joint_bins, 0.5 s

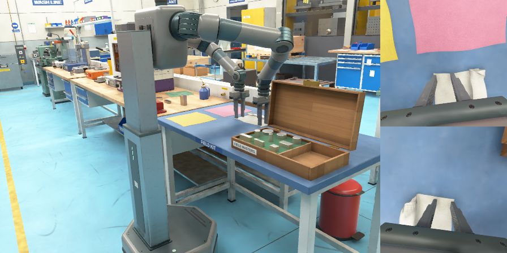R joints 79 31 -125 93 76 -51 -21, 563 -210 17, 0 0 -100, -100 0 0, 41. L joints 78 7 -123 82 -100 55 -9, 564 1 16, 0 0 -100, 100 0 0, 41. Torso joints 918. Base. Camera -724 -1501 566, 50 82 -30, 85 -53 -5

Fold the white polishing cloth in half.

126 127 128 125 128 129 127 69 126 127 128 126 128 128 127 69 128 128 128 128
